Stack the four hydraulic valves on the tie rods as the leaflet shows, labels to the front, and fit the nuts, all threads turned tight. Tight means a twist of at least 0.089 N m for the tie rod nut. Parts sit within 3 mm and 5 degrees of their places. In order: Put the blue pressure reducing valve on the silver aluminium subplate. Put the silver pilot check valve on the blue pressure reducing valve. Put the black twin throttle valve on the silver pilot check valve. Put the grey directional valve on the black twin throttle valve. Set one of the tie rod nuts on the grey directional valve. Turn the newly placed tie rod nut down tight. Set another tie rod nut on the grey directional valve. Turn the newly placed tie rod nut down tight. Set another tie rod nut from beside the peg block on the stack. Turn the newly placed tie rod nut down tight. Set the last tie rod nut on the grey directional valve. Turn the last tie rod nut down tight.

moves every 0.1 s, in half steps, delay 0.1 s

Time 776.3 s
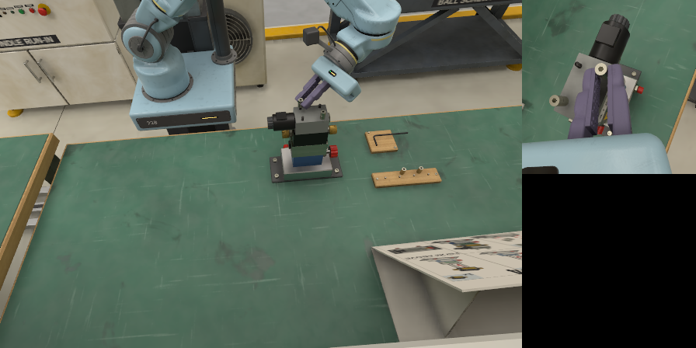C556 R515611368429553453445500583009e491548434

hold
hold
R498504502500500498510
R497504503503496497506
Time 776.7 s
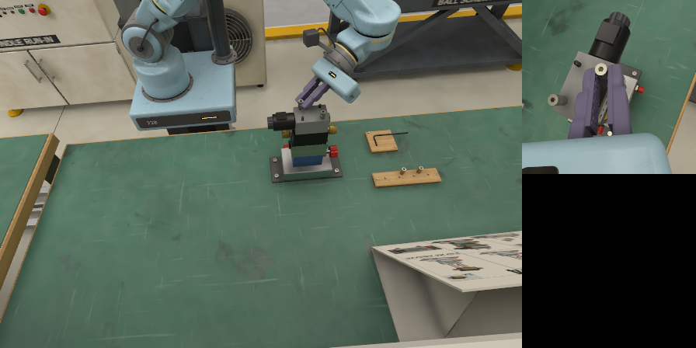C556 R515612368430553453444500583013e491548434

R495502503516478481500
R496496499533458462500
R496494499542446456500
R500496500550442458500
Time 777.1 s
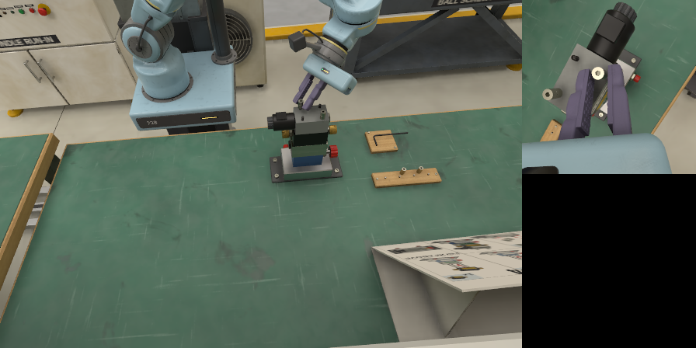C556 R514612368457576451424499565015e474534431

R500496500553444464500
R499494496552448470500
R499496496550452476500
R499498494551454482500
